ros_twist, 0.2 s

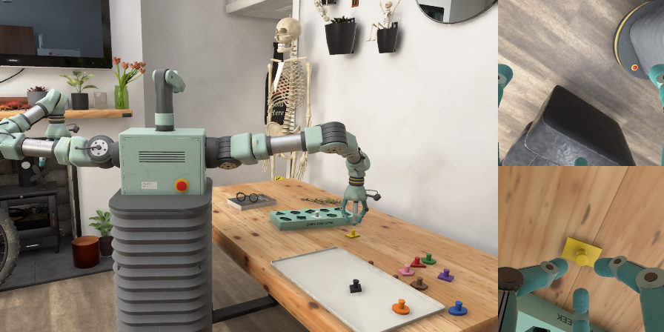R 137 -727 70, 0 0 -100, -27 96 0, 32, tips 0 -24 146, 21 12 146, -21 12 147. L 276 458 287, 0 0 -100, 0 -100 0, 142, tips 0 82 147, 71 -41 147, -71 -41 147. Base. Camera -1353 -188 609, 98 -7 -21, -7 -100 2

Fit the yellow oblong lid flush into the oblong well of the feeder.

right_twist: {linear: {x: -0.003, y: -0.002, z: -0.003}, angular: {x: 0.00, y: 0.00, z: 0.00}}
right_gripper: {position: 0.032}
right_thumb: {thumb_x: 0.000, thumb_y: 0.000, thumb_z: 0.000}
right_index: {index_x: 0.000, index_y: 0.000, index_z: 0.000}
right_middle: {middle_x: 0.000, middle_y: 0.000, middle_z: 0.000}
left_twist: {linear: {x: 0.002, y: 0.001, z: 0.000}, angular: {x: 0.00, y: 0.00, z: 0.00}}
left_gripper: {position: 0.142}
left_thumb: {thumb_x: 0.000, thumb_y: 0.000, thumb_z: 0.000}
left_index: {index_x: 0.000, index_y: 0.000, index_z: 0.000}
left_middle: {middle_x: 0.000, middle_y: 0.000, middle_z: 0.000}
cmd_vel: {linear: {x: 0.000, y: 0.000}, angular: {z: 0.00}}
